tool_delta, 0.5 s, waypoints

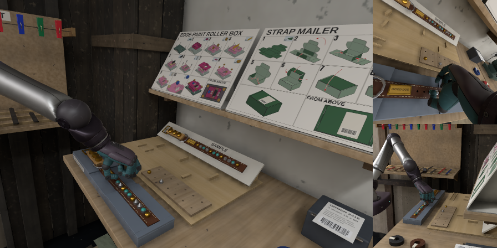R -160 363 556, 0 100 0, 95 0 32, 11, tips 17 28 107, 18 64 108, 6 44 68, -10 41 60, -22 40 55. Base. Camera 402, 2 30 95, 100 -8 0

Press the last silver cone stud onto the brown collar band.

R498602498500500499499t500501500i500500500m500500505r500500504l500500504 B500500500
